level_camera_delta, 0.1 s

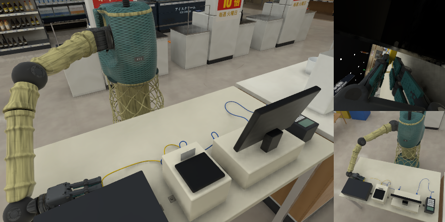R -256 599 395, 93 1 37, 0 100 -1, 13. Base. Camera 1444, -1 58 81, 100 3 0

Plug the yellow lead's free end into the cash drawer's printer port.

R503501491499503500487 B500500500
